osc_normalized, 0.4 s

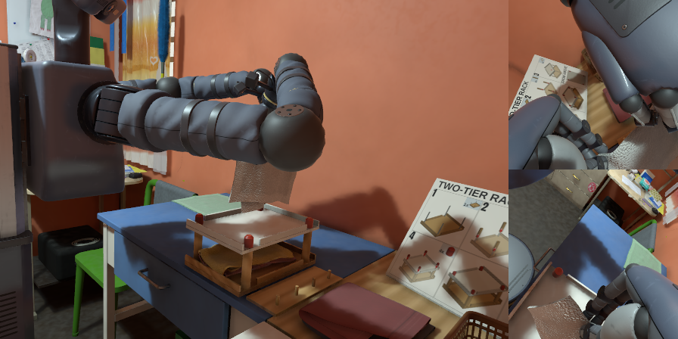R 355 -267 303, 1 -9 -100, 0 100 -9, 0, tips 14 36 125, 20 52 125, 4 51 127, -13 49 123, -28 50 110. L 476 -269 305, 0 -8 -100, -1 100 -8, 0, tips 15 -34 124, 22 -48 125, 4 -46 125, -13 -47 122, -28 -49 109. Base. Camera -255 -874 432, 70 69 -18, 71 -70 7

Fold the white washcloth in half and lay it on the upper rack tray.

[0.000, 0.000, 0.000, 0.000, 0.000, 0.000, 1.00, 0.000, 0.000, 0.000, 0.000, 0.000, 0.000, 0.000, 0.000, 0.000, 0.000, 0.000, 0.000, 0.000, 0.000, 0.000, -0.002, 0.001, 0.001, 0.000, 0.000, 0.000, 1.00, 0.000, 0.000, 0.000, 0.000, 0.000, 0.000, 0.000, 0.000, 0.000, 0.000, 0.000, 0.000, 0.000, 0.000, 0.000, -0.059, 0.000, 0.000]
